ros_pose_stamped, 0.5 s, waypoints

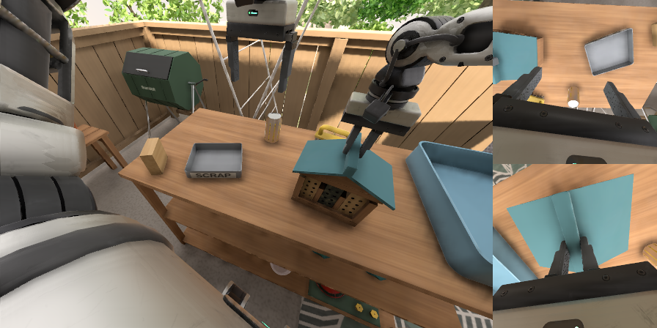R 500 -13 206, 0 0 -100, -5 100 0, 20. L 438 226 339, 0 0 -100, 0 100 0, 106. Base. Head 33 45. Camera 109 43 464, 59 38 -71, 54 -84 0
right_pose: {position: {x: 0.4997, y: -0.0127, z: 0.2062}, orientation: {x: -0.027, y: 1.000, z: 0.000, w: 0.001}}
right_gripper: {position: 0.0197}
left_pose: {position: {x: 0.4381, y: 0.2255, z: 0.3392}, orientation: {x: 0.000, y: -1.000, z: 0.000, w: 0.001}}
left_gripper: {position: 0.1060}
base: {forward: 0.0000, left: 0.0000, turn_left: 0.000}
head: {pan: 0.568, tilt: 0.794}

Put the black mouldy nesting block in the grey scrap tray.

right_pose: {position: {x: 0.5003, y: -0.0688, z: 0.2533}, orientation: {x: -0.027, y: 1.000, z: 0.001, w: 0.002}}
right_gripper: {position: 0.0000}
left_pose: {position: {x: 0.4532, y: 0.1637, z: 0.3026}, orientation: {x: 0.008, y: -1.000, z: 0.000, w: 0.001}}
left_gripper: {position: 0.0880}
base: {forward: -0.0002, left: 0.0000, turn_left: 0.000}
head: {pan: 0.566, tilt: 0.792}
